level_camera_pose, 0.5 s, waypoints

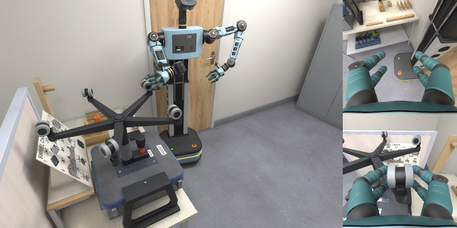R -143 431 1011, -83 26 -50, -51 -1 86, 44, tips 18 -29 130, 19 31 131, -19 31 131, -19 -29 131. L 326 642 1616, -79 60 -12, -15 0 99, 59, tips 19 38 131, 19 -37 131, -19 -37 131, -19 37 131. Base. Camera 1635, -1 52 85, 100 2 0
R464608503417526450449499586044t500500500i500500500m500500500r500500500 L581661654421560488485500599059t500500500i500500500m500500500r500500500 B500500500

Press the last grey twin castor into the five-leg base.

R465609504417525450449500586062t500489500i500508500m500508500r500489500 L581661654421560488485500599060i500499500
